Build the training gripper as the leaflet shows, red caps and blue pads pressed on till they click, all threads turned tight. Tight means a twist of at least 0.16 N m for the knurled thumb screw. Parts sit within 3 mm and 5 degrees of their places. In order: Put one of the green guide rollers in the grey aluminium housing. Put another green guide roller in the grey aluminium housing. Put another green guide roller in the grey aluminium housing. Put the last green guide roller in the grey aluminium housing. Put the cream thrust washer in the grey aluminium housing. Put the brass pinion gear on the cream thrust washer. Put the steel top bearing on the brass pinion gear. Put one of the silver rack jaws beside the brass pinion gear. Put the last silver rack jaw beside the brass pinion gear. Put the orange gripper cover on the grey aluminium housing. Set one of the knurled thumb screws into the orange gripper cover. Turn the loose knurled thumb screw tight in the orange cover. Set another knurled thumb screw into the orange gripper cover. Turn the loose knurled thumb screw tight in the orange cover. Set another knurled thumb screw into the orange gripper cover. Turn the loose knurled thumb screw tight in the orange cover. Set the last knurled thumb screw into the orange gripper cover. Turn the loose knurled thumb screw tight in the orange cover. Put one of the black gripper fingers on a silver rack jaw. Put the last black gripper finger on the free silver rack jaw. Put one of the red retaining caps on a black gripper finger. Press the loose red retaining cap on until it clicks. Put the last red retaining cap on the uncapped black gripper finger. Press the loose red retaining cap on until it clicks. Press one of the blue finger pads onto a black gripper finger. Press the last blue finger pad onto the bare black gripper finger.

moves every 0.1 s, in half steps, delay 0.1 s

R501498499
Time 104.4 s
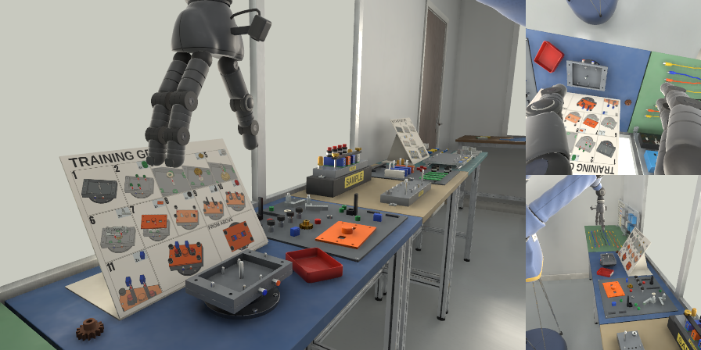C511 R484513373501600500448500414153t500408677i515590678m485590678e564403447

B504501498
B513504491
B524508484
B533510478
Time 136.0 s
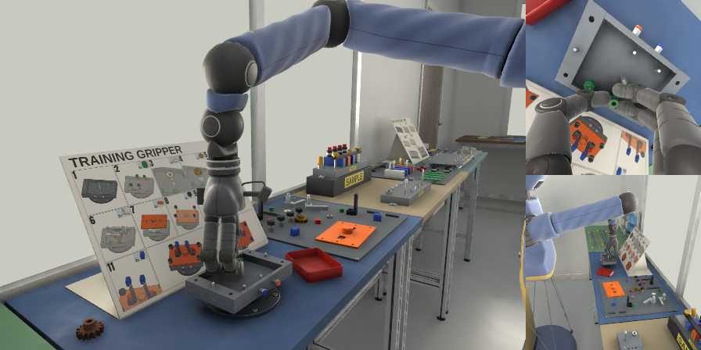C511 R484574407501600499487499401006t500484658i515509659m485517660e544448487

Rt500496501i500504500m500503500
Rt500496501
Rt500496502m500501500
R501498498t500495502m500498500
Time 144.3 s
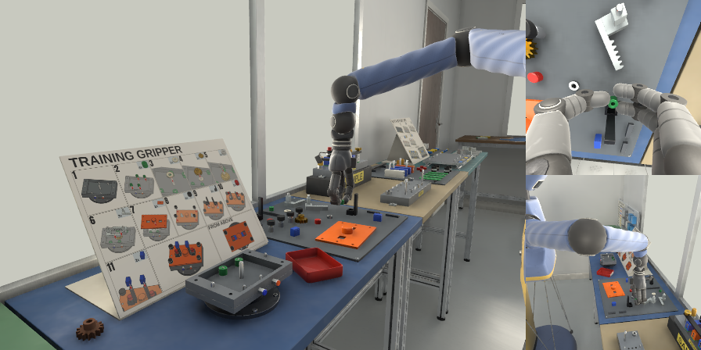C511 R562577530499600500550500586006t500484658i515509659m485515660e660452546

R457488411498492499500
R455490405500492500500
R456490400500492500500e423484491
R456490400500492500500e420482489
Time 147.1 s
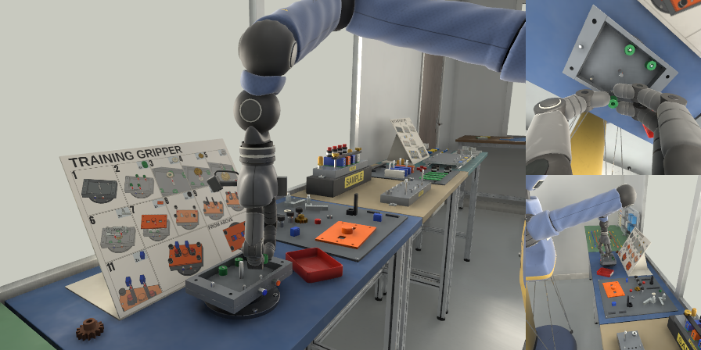C511 R498569398500600500512500599006t500484658i515509659m485515660e545440485

R501510498
R502504497
hold
hold
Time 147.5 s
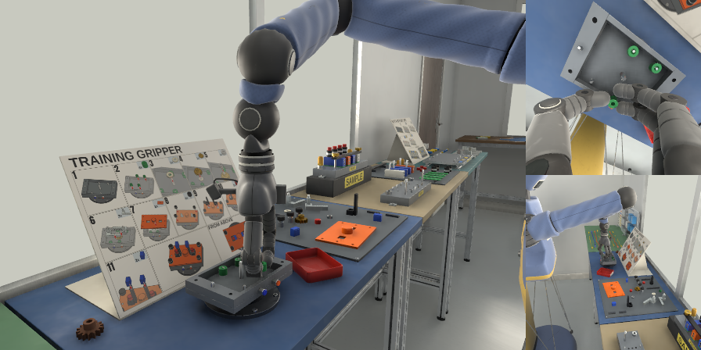C511 R498571398500600500512500599006t500484658i515509659m485515660e545441485

hold
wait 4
R498504499503500500500
R496510499506500499500
R496512499
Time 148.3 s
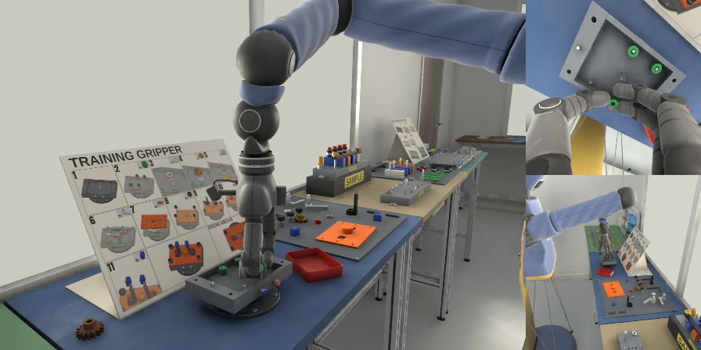C511 R498573399500600502512498599006t500484658i515509659m485515660e544441484

R498510499
R501506498502502501500
R501506498
hold
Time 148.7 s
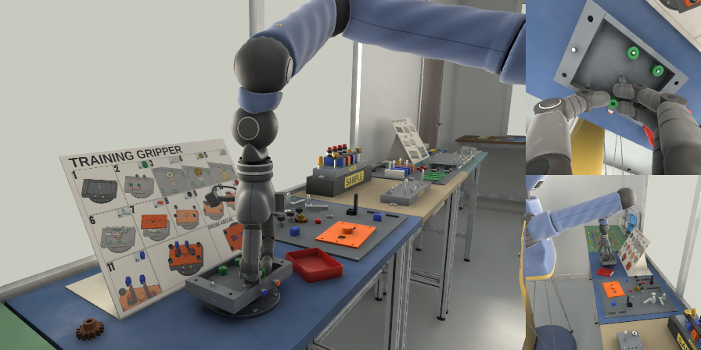C511 R498574399500600503513497599006t500484657i515509659m485515660e543442483

hold
Rt500501500
Rm500499500
Rt500499500i500501500m500501500
Rt500497500i500503500m500502500
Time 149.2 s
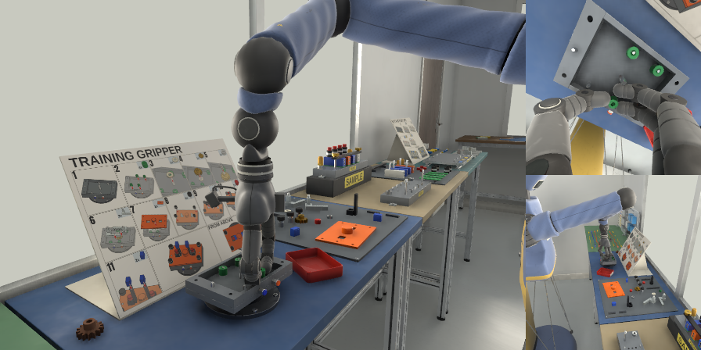C511 R498575399500600503513497599006t500484657i515509659m485516660e543442483

Rm500503500
Ri500503500
Rt500497501
Rm500499499
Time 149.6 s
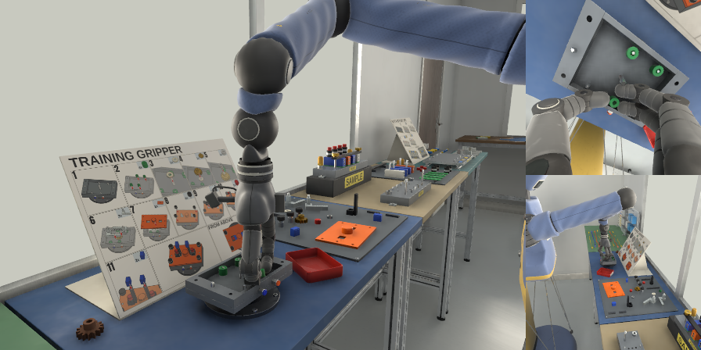C511 R498575399500600503513497599010t500483656i515512659m485518660e543442483

R501498496t500496502m500499500
R501490496
R501480496t500493502i500505500m500502500
R502466501t500496501i500507501
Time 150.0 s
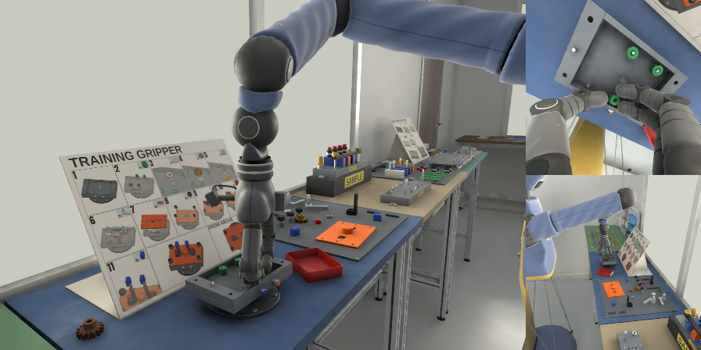C511 R498573399500600503513497599015t500479658i515513659m485518660e544441483

R504456508500502500500t500499500i500507501m500503500
R515466527500510500500t500501500e529478528
R525484550500518500500e537490544
R535494573500524500500
